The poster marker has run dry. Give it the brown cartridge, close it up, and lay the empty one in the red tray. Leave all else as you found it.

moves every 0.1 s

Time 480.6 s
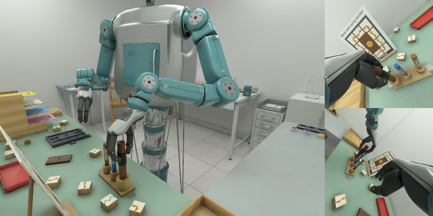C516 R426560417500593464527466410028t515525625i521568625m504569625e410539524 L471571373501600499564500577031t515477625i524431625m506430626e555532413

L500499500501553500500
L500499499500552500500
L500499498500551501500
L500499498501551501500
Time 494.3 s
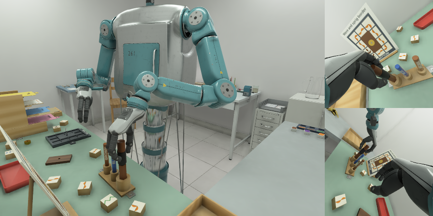C516 R426560417500593464527466410028t515525625i521568625m504569625e410539524 L471570373500600499559500581031t515477624i524430625m507430626e553534414

L500499500501553500500
L500499499501553500500
L500500498501553501500
L500500498501552501500
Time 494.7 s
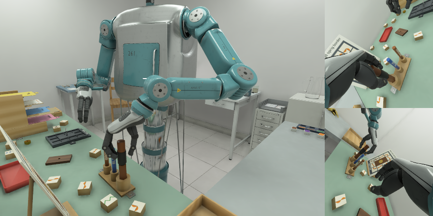C516 R426560417499593464527466410028t515525625i521568625m504569625e410539524 L471570373501600500599499516031t515477624i524430625m507430626e562520401

L500499498500551501500
L499498498500552501500
L499499499501553500500
L499499500500554500500
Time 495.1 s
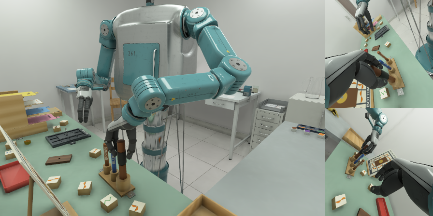C516 R426560417499593464527466410028t515525625i521568625m504569625e410540524 L471570373500600500582500443031t515477624i524430625m507430626e552514392

L499499501500554500500
L499499501500554500500
L500500500500554499500
L500500500499554499500
